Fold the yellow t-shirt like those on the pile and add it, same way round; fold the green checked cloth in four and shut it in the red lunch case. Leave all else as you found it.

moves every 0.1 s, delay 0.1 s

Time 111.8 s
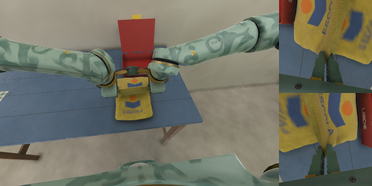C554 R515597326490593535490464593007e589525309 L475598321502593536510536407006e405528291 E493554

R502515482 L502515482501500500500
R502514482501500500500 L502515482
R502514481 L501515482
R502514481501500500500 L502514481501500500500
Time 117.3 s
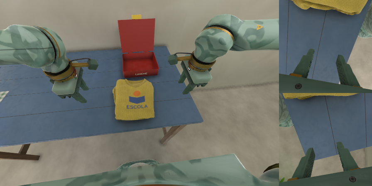C554 R548586319499600509489490599046e616520290 L447585308498600510511510401047e382521271 E493554

L498500499 B500517500
B500521500
B500525500
B500529500
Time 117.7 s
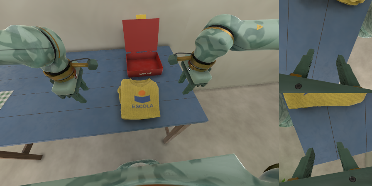C554 R548585319499600509489490599046e618520290 L447585308499600510511510401047e384521272 E493554

B500532500
B501537500
B501540500
B500543500
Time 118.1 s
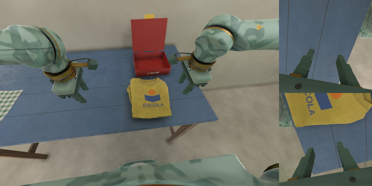C554 R549585319499600509489490599046e617520290 L447585308499600510511510401047e383521271 E493554

B500547500
B500550500
B500553500
B501556500
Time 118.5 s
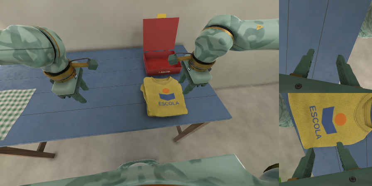C554 R549585319499600509489490599046e620520291 L447585308499600510511510401047e385521272 E493554

B501558500
B500561501
B500563501
B500564500
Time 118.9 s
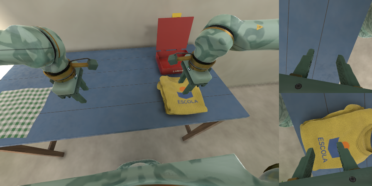C554 R549585319499600509489491599046e620520291 L447585308499600510511510401047e386521272 E493554

B501565500
B501566500
B500568500
B500569500
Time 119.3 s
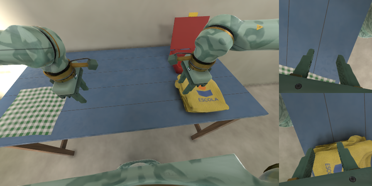C554 R549586319499600509489491599046e620520291 L447585308499600510511510401047e386521272 E493554

B501569500
B501568500
B500568500
B500568500
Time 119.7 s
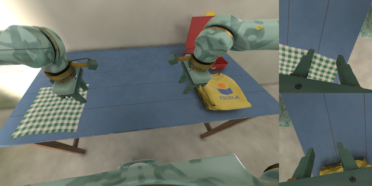C554 R549586319499600509489491599046e617520290 L447585308499600510511510401047e383521271 E493554

B500568500
B501566500
B501565500
B500564500
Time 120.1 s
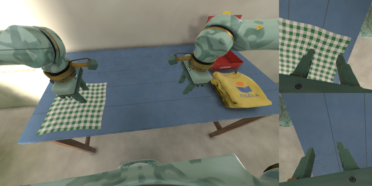C554 R549585319499600509489490599046e617520290 L447585308499600510511510401047e383521271 E493554

B500562500
B500560501
B501557500
B501555500
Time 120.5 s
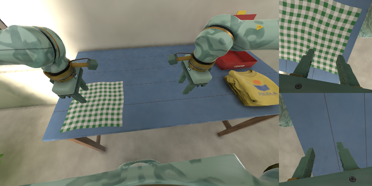C554 R549585319499600509489490599046e620520291 L447585308499600510511510401047e386521272 E493554

B500553500
B500549500
B500546500
B500543500
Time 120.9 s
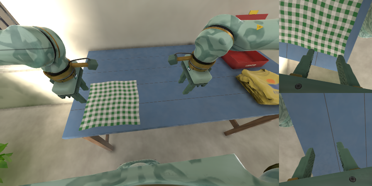C554 R549585319499600510489490599046e620520291 L447585308499600510511510401047e385521272 E493554

B500539500
B501536500
B501532500
B500529500
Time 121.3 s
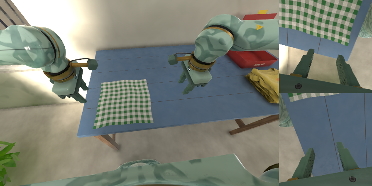C554 R549585319499600509489490599046e617520290 L447585308499600510511510401047e383521271 E493554

B500524501
B500520500
B500516500
B500511500
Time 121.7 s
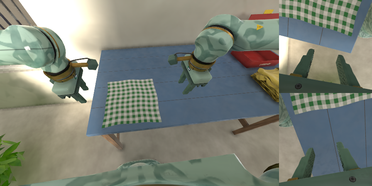C554 R549585319499600509489490599046e617520290 L447585308499600510511510401047e383521271 E493554

B500507500
hold
hold
hold
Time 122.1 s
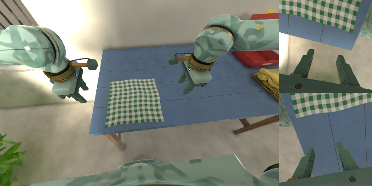C554 R549585319499600509489490599046e617520290 L447585308499600510511510401047e383521271 E493554

R495504504499500500504 L503503505499500500503
R488509508 L507508511
R482515513498500500500 L510514517498500500500
R479519516498500500500 L513519520498500500500
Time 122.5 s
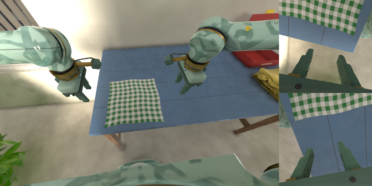C554 R544589323499600508489492599050e612521295 L449589312499600508511508401050e386523276 E493554

R476524517497500500500 L514524522497500499500
R476528517497500500500 L514528522497500499500
R478531516497500500500 L513530520497500499500
R481532513498500500500 L512532517498501499500
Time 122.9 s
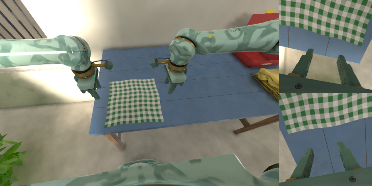C554 R535601330500600502489498599050e601527304 L455600321499600502511503401050e394530284 E493554

R484532510498500500500 L509533513498501499500
R487533508 L507534510498500499500
R490533506499500500500 L505534508
R493531504 L504532505
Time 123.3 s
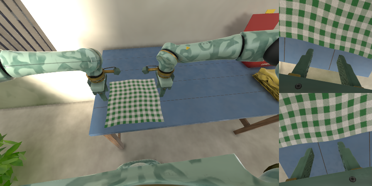C554 R529615333501600499489501599050e592536309 L458615326500600499511499401050e400540288 E493554

R496525502 L503527503
R497517501501500501500 L502519501
R499509500 L501510500
hold
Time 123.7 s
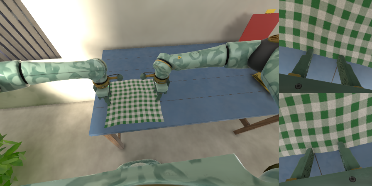C554 R528623334500600500489500599050e590541310 L459624327500600500511500401050e402545289 E493554

hold
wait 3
R499499500
hold
hold
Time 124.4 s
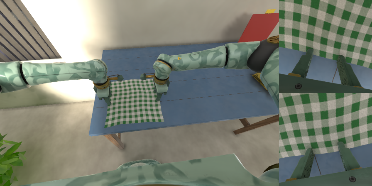C554 R527623334500600500489500599050e590541310 L459624327500600500511500401050e402545289 E493554

hold
R502503498 L499504499
R504506497 L498507498
L498506498
hold
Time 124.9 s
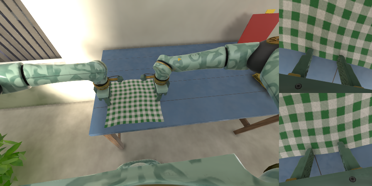C554 R528624334500600500489500599050e590541310 L458626327500600500511500401050e401546289 E493554

hold
R501500500
hold
R500501499 L500501500
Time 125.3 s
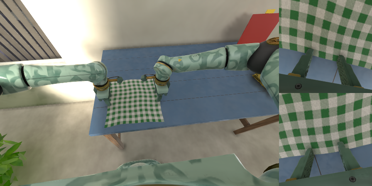C554 R529625334500600500489500599050e591542309 L458626326500600500511500401050e401547289 E493554

R500502499 L500502500
R500503499 L501502499
R500503500 L501502499
R500502500 L500502499
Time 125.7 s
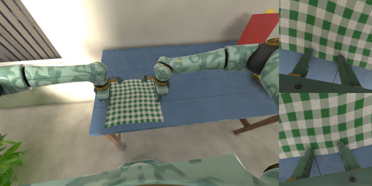C554 R529626334500600500489500599050e590542309 L458627326500600500511500401050e402547289 E493554

R500502500500500500490 L500503500500500500490
hold
hold
R500500499
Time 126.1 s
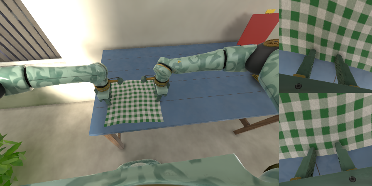C554 R529627334500600500489500599040e590543310 L458628327500600500511500401040e402548289 E493554

R500501499500500500490 L500501499500500500490
L500502499
R500501499500500500497 L500502499500500500497
R500502499
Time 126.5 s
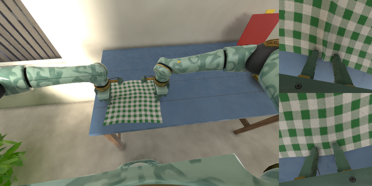C554 R529627334500600500489500599028e590543310 L458628327500600500511500401028e402548289 E493554

R500502500500500500490 L499502500500500500490
R500502499500500500490 L499502500500500500490
R500502499499500500491 L500503500500500500491
hold
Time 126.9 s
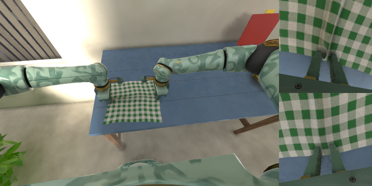C554 R528627334500600500489500599010e590543310 L458628327500600500511500401010e402548289 E493554

R501503500500500500495 L500502499500500501495
R501503499500500500495 L500502499500500501495
L499502499500500500500
hold
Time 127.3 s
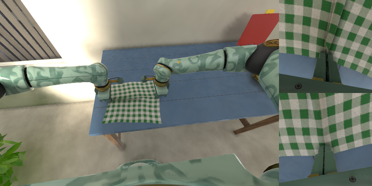C554 R528627334500600501489499599000e590543310 L458628327500600500511500401003e402548289 E493554

R501502499 L500503499
hold
hold
L499502499
R500503499
hold
hold
R501502499
L500503499
hold
R501503500
L500502499
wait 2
L500503499
hold
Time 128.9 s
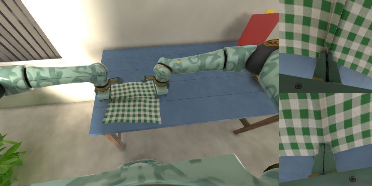C554 R528627334500600500489500599000e590543310 L458628327500600501511501401003e402548289 E493554

R500502499
hold
R501503500 L499502499
hold
hold
L500503500
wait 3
L500502499
hold
hold
R501502499
L500503500
R501503500
hold
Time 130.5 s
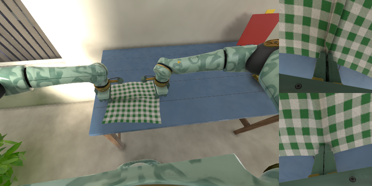C554 R528627334500600501489499599000e590543310 L458628327500600500511500401003e402548289 E493554

hold
L500502499
hold
hold
L500503500
hold
hold
hold
L499502499
hold
L500503500
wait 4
L500502500
hold
hold
hold
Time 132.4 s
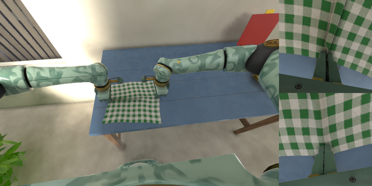C554 R528627334500600500489500599000e590543310 L458628327500600500511500401003e402548289 E493554

hold
R500498500
R500497499500500499540
R500497498500500500540
R499499496500500500537 L499503499
R499500496
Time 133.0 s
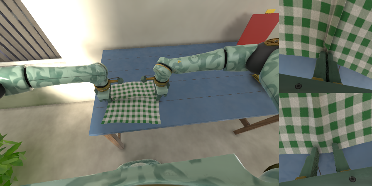C554 R529626334500600500489500599040e590542310 L458628327500600500511500401003e402548289 E493554

R499500496
R499500497
hold
hold
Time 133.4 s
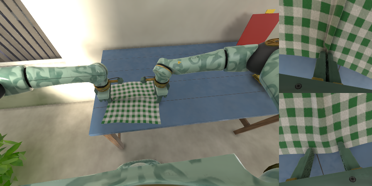C554 R528626332500600500489500599050e590542310 L458628327500600500511500401003e402548289 E493554

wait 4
R500501500
R500503500
R500504500
R500503500
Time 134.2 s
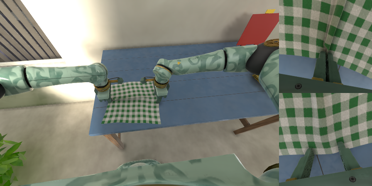C554 R528627332500600500489500599050e590543310 L458628327500600500511500401003e402548289 E493554

R500504499
hold
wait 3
R500499500
hold
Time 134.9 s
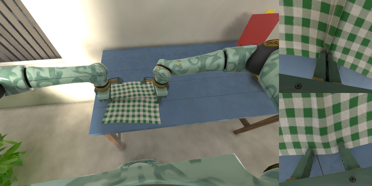C554 R528627332500600501489499599050e590543310 L458628327500600500511500401003e402548289 E493554

R497499500
R494499499
R495499499501500500500
hold
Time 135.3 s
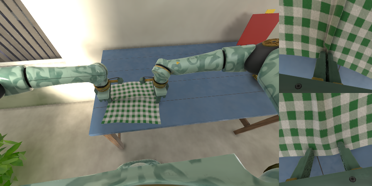C554 R527627332500600500489500599050e589543310 L458628327500600500511500401003e402548289 E493554

hold
hold
R500501500
R500502500
R500503500
